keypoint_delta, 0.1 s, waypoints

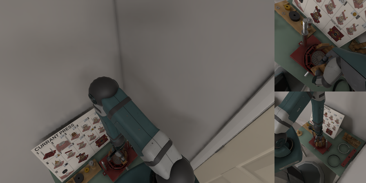R -100 911 273, 39 83 -41, -58 56 59, 9, tips 18 26 107, 19 55 108, 7 45 66. Base. Camera 1014, 0 72 69, 100 0 0

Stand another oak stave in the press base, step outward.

R493503491506506518508500510t499501499i500498499m500500500 B500500500
